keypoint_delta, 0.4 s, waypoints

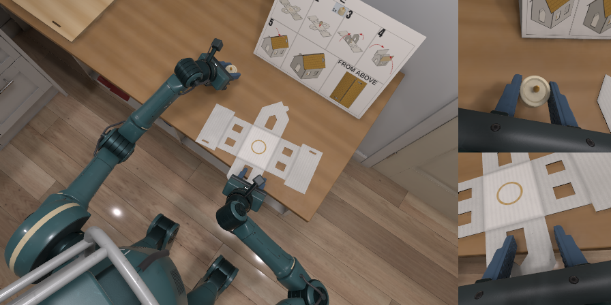R 74 967 214, 33 71 63, 88 2 -48, 53. L 8 915 548, 56 70 45, 62 0 -78, 36. Base. Camera 1765, 0 96 29, 100 0 0

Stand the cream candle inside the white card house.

R503482499459502517532503484 L521499438500501490520501480 B500500500
